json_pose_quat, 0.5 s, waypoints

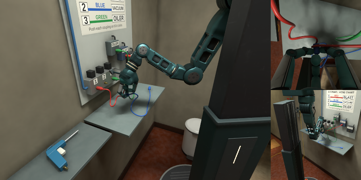R 123 432 117, 17 9 -98, 62 -79 3, 20, tips 0 -14 146, 16 9 152, 18 -11 99. Base. Camera -584 418 502, 89 -3 -45, -5 -100 -2
{"arm": {"position": [0.123, 0.432, 0.117], "rotation": [0.016, -0.940, -0.326, -0.096], "gripper": 0.020, "thumb": [0.000, -0.014, 0.146], "index": [0.016, 0.009, 0.152], "middle": [0.018, -0.011, 0.099]}, "base": [0.000, 0.000, 0.000]}

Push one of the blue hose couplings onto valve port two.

{"arm": {"position": [0.121, 0.431, 0.116], "rotation": [0.013, -0.941, -0.326, -0.091], "gripper": 0.005, "thumb": [0.000, -0.001, 0.138], "index": [-0.003, -0.002, 0.140], "middle": [0.019, -0.010, 0.099]}}
